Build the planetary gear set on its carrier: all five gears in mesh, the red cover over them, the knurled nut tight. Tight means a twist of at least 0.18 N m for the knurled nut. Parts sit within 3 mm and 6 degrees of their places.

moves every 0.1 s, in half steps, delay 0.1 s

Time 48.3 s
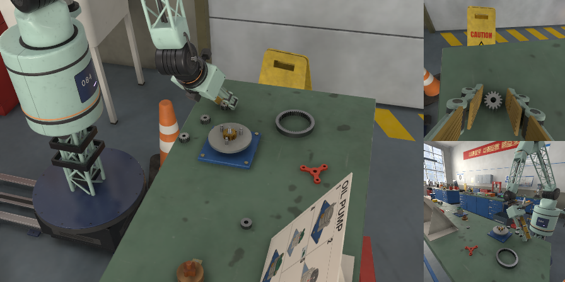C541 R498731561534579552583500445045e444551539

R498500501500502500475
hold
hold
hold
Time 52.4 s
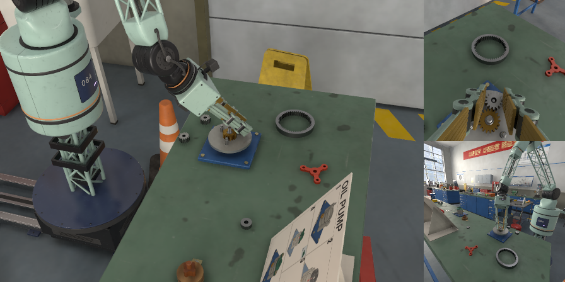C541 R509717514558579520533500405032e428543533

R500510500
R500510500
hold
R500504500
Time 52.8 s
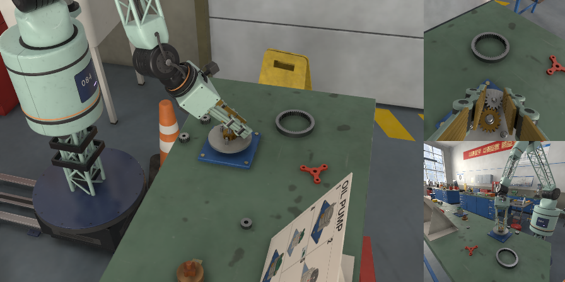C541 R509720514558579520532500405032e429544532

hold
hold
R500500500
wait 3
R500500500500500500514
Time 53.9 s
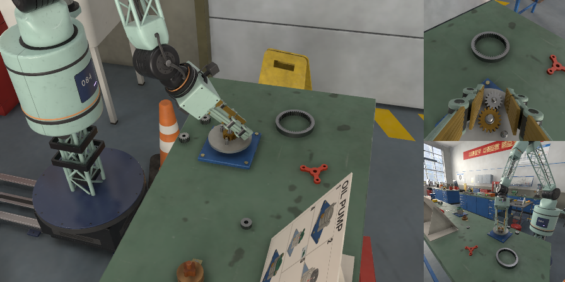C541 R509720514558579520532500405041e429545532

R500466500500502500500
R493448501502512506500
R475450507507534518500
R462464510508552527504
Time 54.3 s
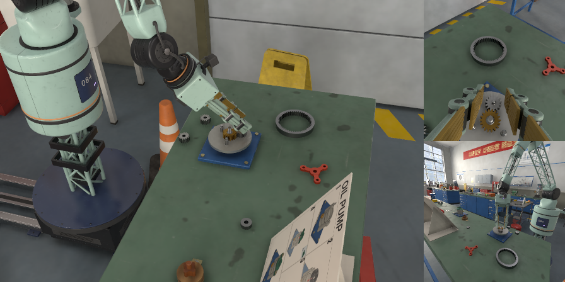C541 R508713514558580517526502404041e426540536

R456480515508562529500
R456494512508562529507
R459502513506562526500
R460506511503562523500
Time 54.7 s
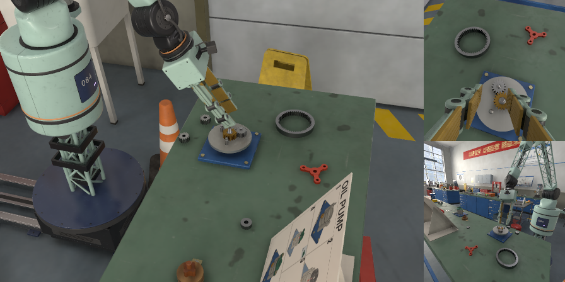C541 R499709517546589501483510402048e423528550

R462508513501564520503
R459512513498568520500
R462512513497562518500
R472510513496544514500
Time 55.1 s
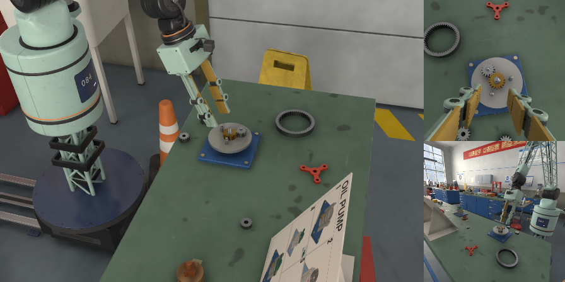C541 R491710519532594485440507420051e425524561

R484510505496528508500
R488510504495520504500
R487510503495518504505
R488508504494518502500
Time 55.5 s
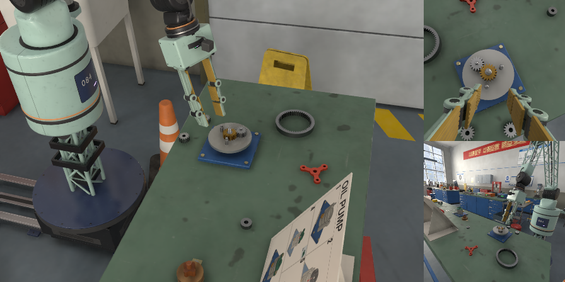C541 R488711520523595477425502434051e428523567

R488506504494518502500
R488504504496520501500
R481508505494530502497
R475510507490542503500
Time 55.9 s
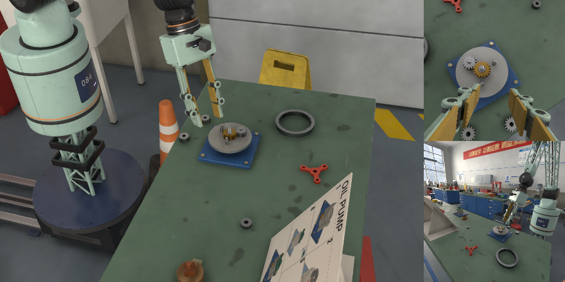C541 R485712520519594471416500445056e430524569

R469514509484550503500
R465514510480554501500
R462518510476558499500
R458524511475558497500
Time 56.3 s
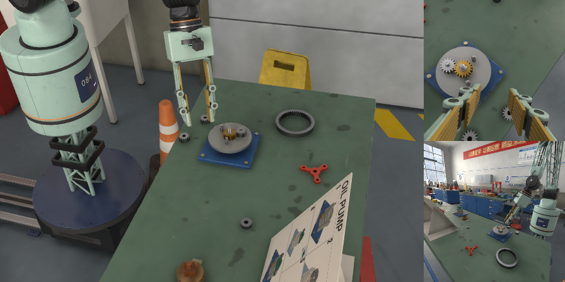C541 R479714522507590458403497478053e437526575

R456528512472556497500
R458530511472546497500
R468530511476534499500
R479520506486518501500
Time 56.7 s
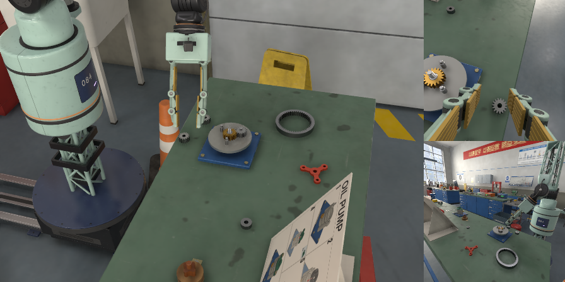C541 R471720524492582443401500514053e451534581

R491510502
hold
hold
R494512499498496501500
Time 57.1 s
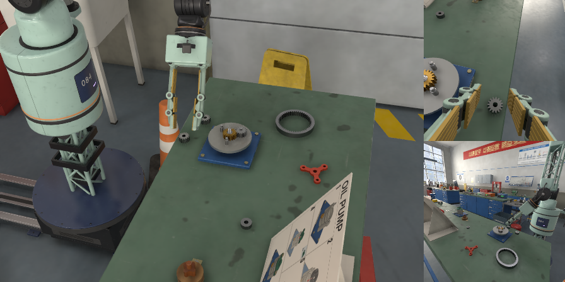C541 R469722525489579440402501519053e457539583

R490522498498490501500
R490534498500486500500
R494536499500486500492
R498534501500490500500
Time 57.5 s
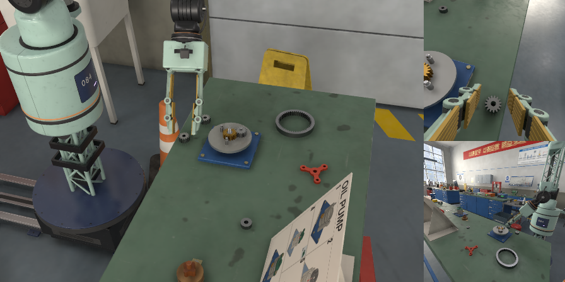C541 R467727524493579439401500512053e460542581

R501526502
R500514500
hold
hold
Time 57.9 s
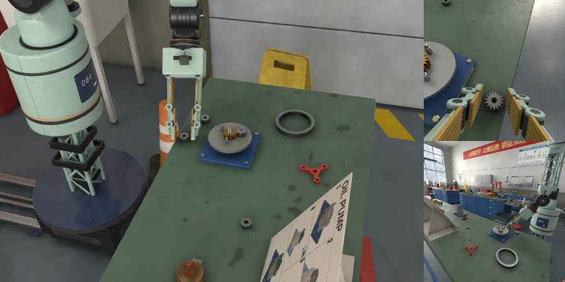C541 R468731524494578438400500509045e464547579

R498500501502500499475
hold
R500500500
hold
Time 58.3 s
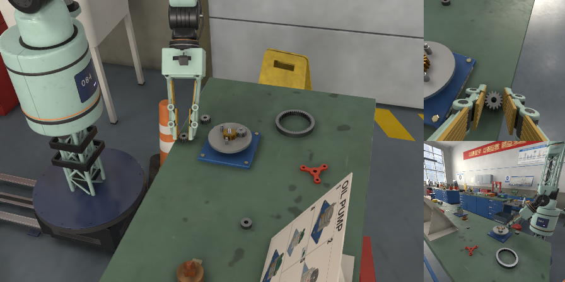C541 R467731524495579439400500509033e464547579

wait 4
R500498500
hold
hold
hold
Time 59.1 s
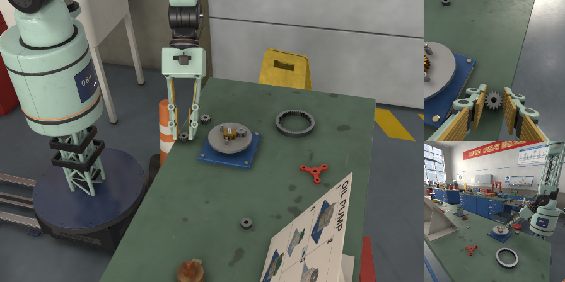C541 R467731524495579439400500509032e464547579

R504472499
R511444494500502500500
R532426482501506502500
R558428464501508502500
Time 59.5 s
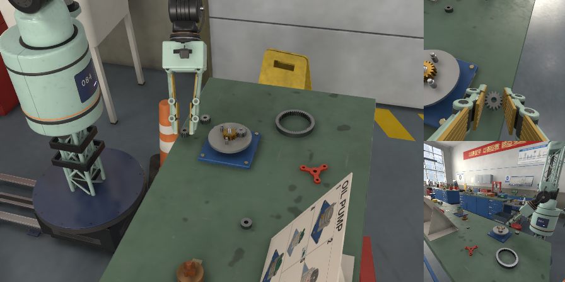C541 R469724524495579439400500509032e460542581

R579440452498510501500
R590452446497508500500
R593470443496506498500
R590482446496506498500
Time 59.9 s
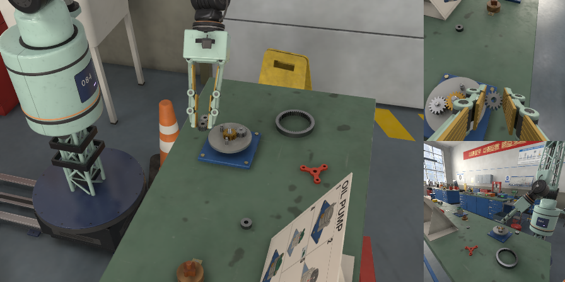C541 R485712514489579440401499516032e453535581

R572498455
R549508468497500497500
R525508483
R508504494497498497500
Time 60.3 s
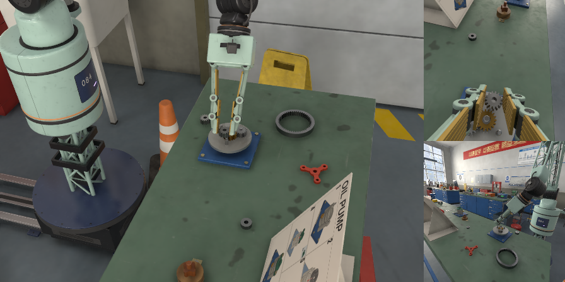C541 R499712506487579441402499520032e457541578

R498500501
hold
hold
hold
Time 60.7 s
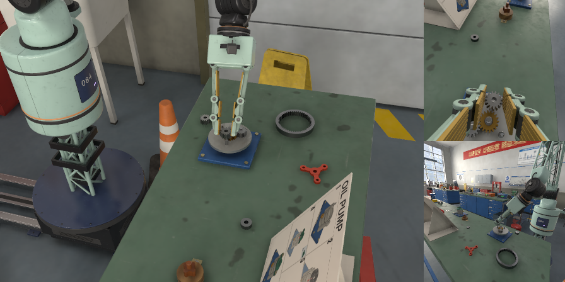C541 R499712506488579440402500519032e458541578

R502502499500502500500
R500506500500504500500
R500510500
R500512500
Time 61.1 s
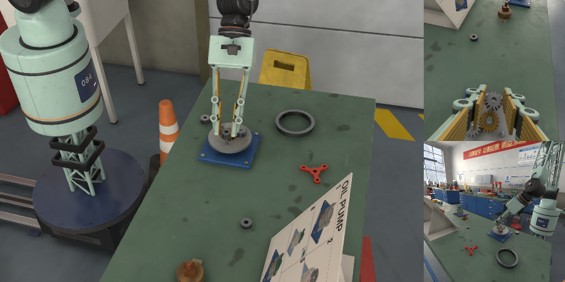C541 R499713505487579440402500521032e458542577

R500510500
R500510500
R498510501
R498512501
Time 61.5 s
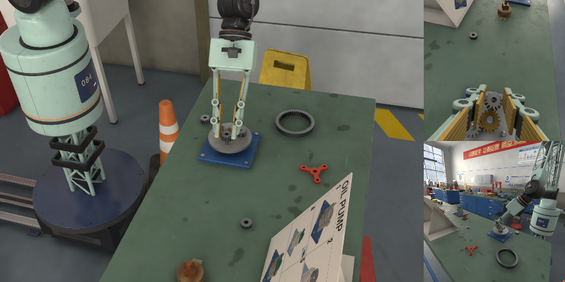C541 R499715505487579440402500521032e460543577

R500510500
R500510500
R500510500
R500510500
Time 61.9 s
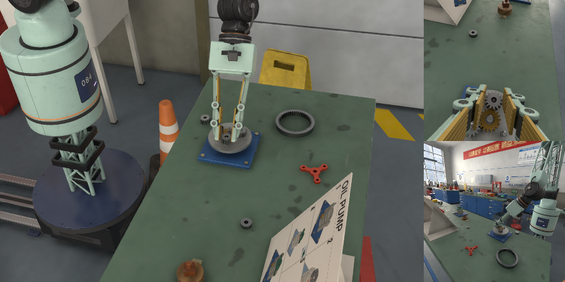C541 R499718505487579440402500521032e461545576

R500510500
R500510500
R500508500
hold
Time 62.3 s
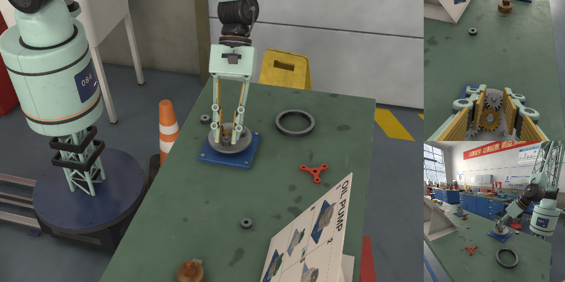C541 R499720505487579440402500521032e462546576

hold
hold
R500500500500500500515
R500500500500500500509
hold
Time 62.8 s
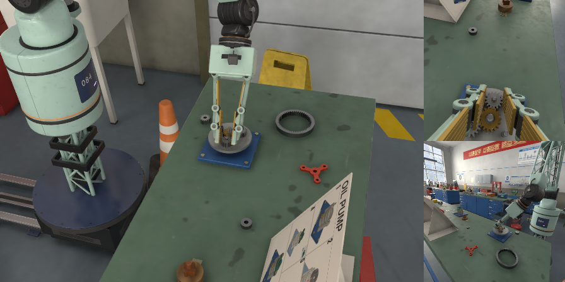C541 R499720505487579440402500521034e463547576

hold
R500486500
R500460500
R493438516500498500496
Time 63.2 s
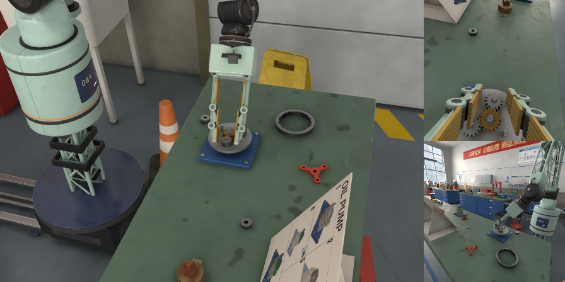C541 R499718505487579440402500521043e462546576

R482430545500496500500
R471450572500492500509
R463480591498490501500
R459514599500488503503
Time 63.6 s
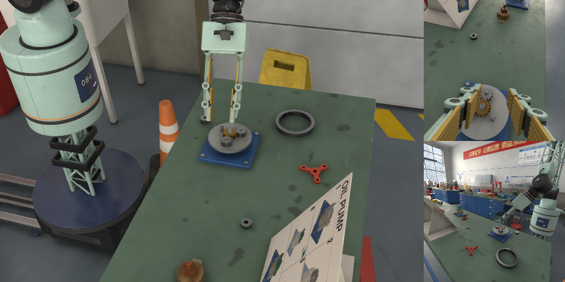C541 R495706516491579439401501516050e453535584

R462530603500488503500
R461542595501490502500
R463554591503490503500
R469556576503492503500
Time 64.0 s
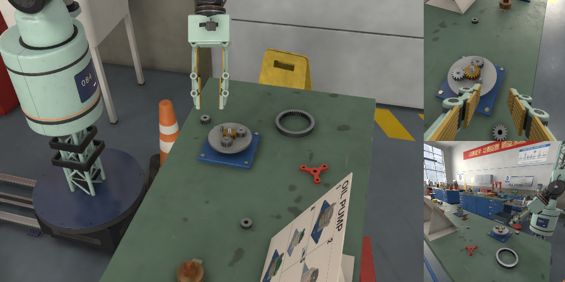C541 R487712536497578437400501507054e455533596

R479550553504496502500
R487536528
R493518511504500502500
R498506504
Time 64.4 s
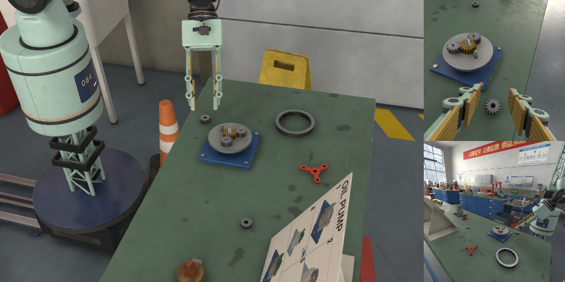C541 R483721546498578437400501504054e462539602

hold
hold
hold
R500522500
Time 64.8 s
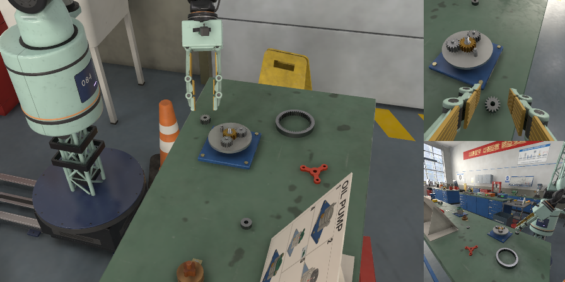C541 R483721546498579438400500504054e463539602

R500544500500500500492
R502550499
R500536500
R498520501
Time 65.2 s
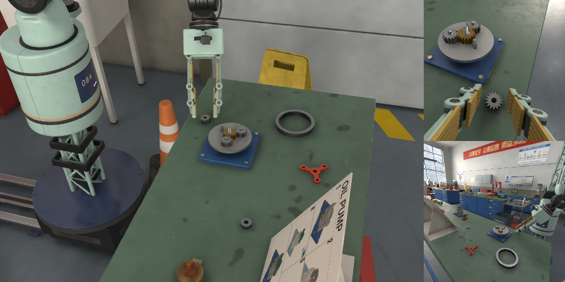C541 R483729546497578438400500504046e468545601

hold
hold
R500500500502500499475
hold
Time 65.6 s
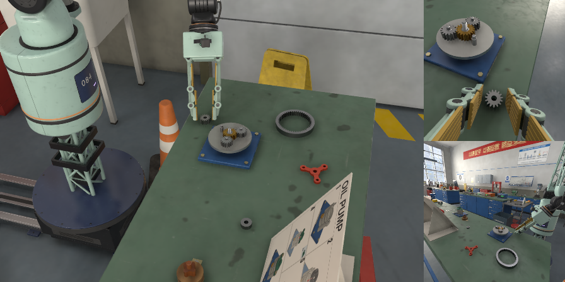C541 R483731546498579438400500504043e470547601

R500500500
hold
hold
hold
R502472496500494500500
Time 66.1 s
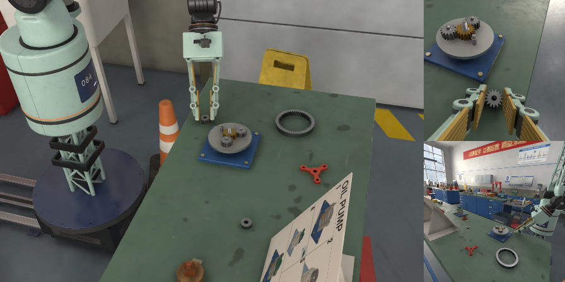C541 R483731546498579439400500504032e470547600

R505446491500486500500
R511426473500468500500
R522426451500454500500
R527440437500448500500
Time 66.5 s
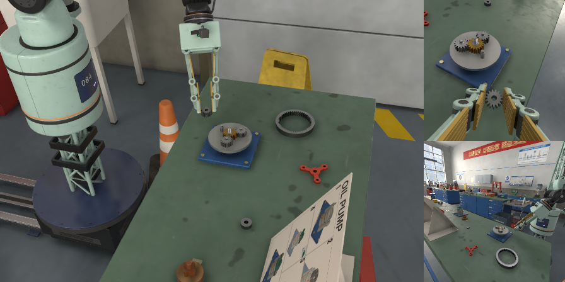C541 R485720542507579439401500488032e462539599

R529454433500448500500
R533470430499450498500
R532482428500456497500
R527496437500464497500
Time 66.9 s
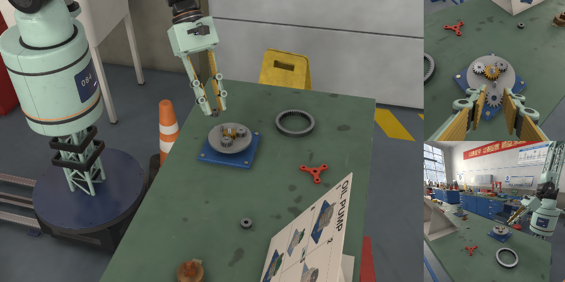C541 R491711528527579445411498454032e447529586

R520508451500474497500
R513508474499486496500
hold
R500502500
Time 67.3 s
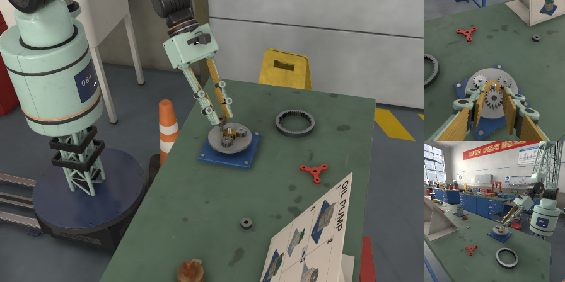C541 R495712520536579451419500441032e442530574

hold
hold
hold
hold
R502504499
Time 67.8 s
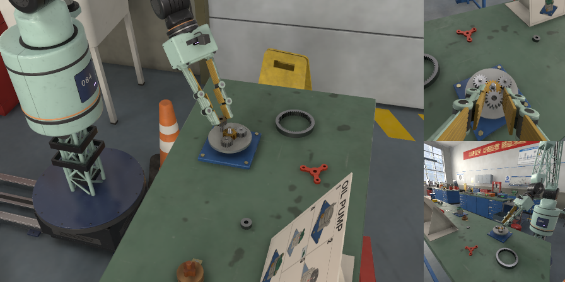C541 R495712520536579450419500441032e443530573

R502508499
R500512500
R500510500
R501510502
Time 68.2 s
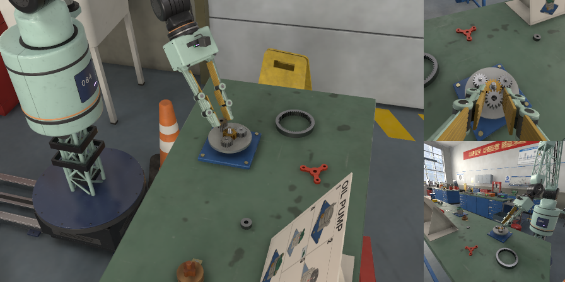C541 R495714520536579450419500441032e444531573

R500512500
R500512500
R500510500
R500510500
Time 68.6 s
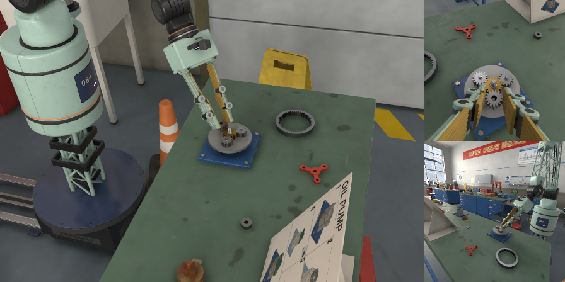C541 R495716520536579450419500441032e446533572

R500510500
R500510500
R500508500
R500510500
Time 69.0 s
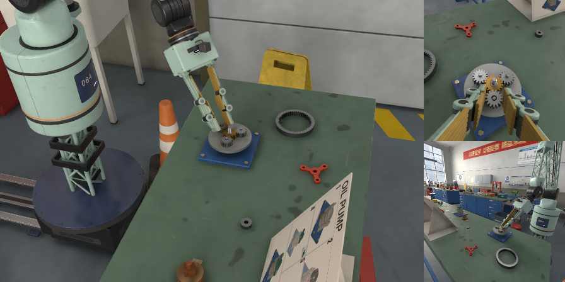C541 R495718520536579450419500441032e448535571

R500510500
hold
hold
hold
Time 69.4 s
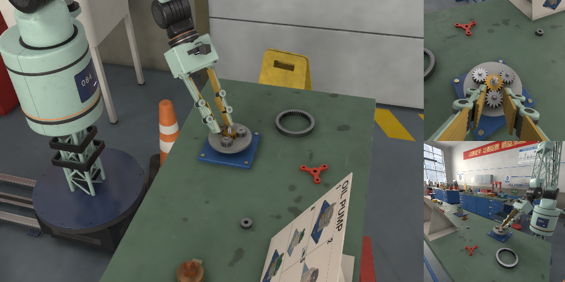C541 R495720520536579450419500441032e449536570

R500500500500500500515
R500500500500500500509
hold
hold
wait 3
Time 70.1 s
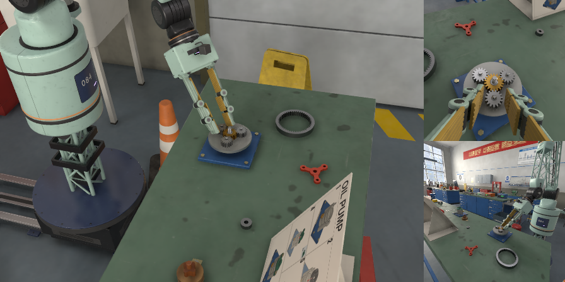C541 R495720520536579450419500441041e449536570

hold
R500488500
R500464500
R518450506500500500511
R554458516
R590478525498500501540
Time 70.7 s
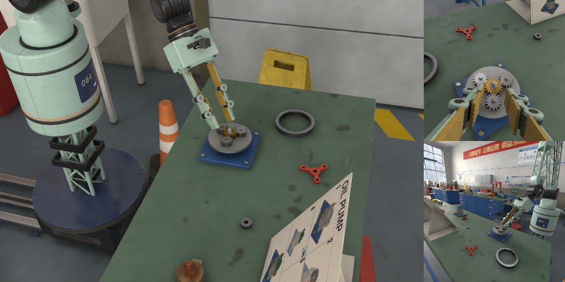C541 R496714520537578450419500441041e444532573

R603494530497500500540
R605506531497500497540
R605514531497498497540
R606520530497498497540
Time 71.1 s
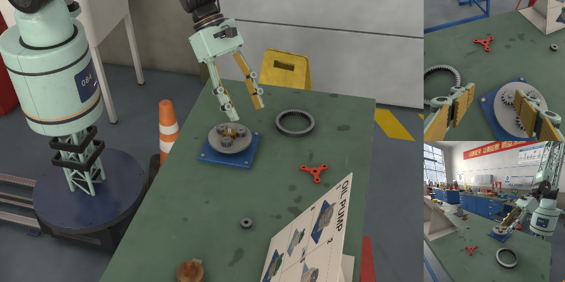C541 R515711526536578449419500441085e451533582

R606520530496498495539
R602526528496496495500
R598530529
R586532524
